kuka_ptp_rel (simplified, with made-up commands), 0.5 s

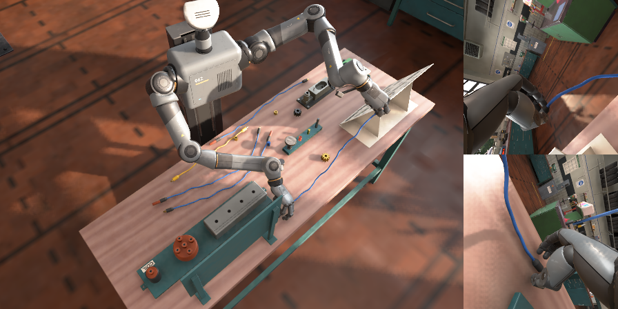R joints 52 11 -75 67 0 -68 58, 648 44 879, 27 -39 -88, 93 33 14, 42, tips 14 18 123, 26 77 125, 6 76 125, -13 40 67. L joints 19 106 -20 114 54 -61 41, 568 521 1205, 6 47 -88, -98 -14 -14, 9, tips 14 -31 123, 24 -58 125, 6 -55 124, -14 -43 56. Torso joints 734. Base. Camera 1117 -396 2282, -50 23 -83, 46 89 -3

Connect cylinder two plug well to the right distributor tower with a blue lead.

R: PTP_REL {A1 -0.01, A2 -0.03, A3 0.08, A4 0.39, A5 -0.03, A6 -0.43, A7 -0.08}
R: GRIP(31.1)
R: SET_thumb({thumb_x -1.1, thumb_y 5.4, thumb_z 0.3})
R: SET_index({index_x -0.6, index_y -6.8, index_z 0.0})
R: SET_middle({middle_x 0.0, middle_y -6.7, middle_z 0.0})
L: PTP_REL {A1 -0.21, A2 0.32, A3 0.05, A4 0.03, A5 0.17, A6 0.27, A7 0.11}
L: GRIP(0.0)
